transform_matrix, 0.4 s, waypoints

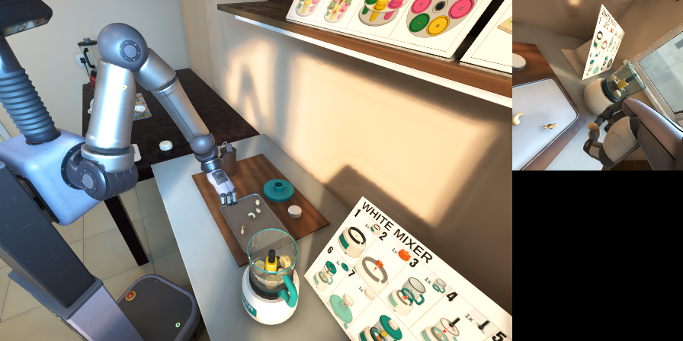R 265 -354 161, 1 0 -100, -46 -89 0, 1, tips 14 28 90, 16 47 91, 6 37 56, -8 35 50. Base. Camera -191 -677 726, 70 35 -62, 44 -90 -1
matrix: 0.888 -0.461 0.008 0.265 -0.461 -0.888 -0.002 -0.354 0.008 -0.002 -1.000 0.161; gripper: 0.001; thumb: 0.014 0.028 0.090; index: 0.016 0.047 0.091; middle: 0.006 0.037 0.056; ring: -0.008 0.035 0.050
base: 0.000 0.000 0.000

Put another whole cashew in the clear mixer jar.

matrix: 0.671 -0.742 -0.002 0.201 -0.742 -0.671 0.002 -0.407 -0.003 0.001 -1.000 0.243; gripper: 0.000; thumb: 0.015 0.031 0.089; index: 0.016 0.043 0.090; middle: 0.006 0.037 0.055; ring: -0.008 0.036 0.048
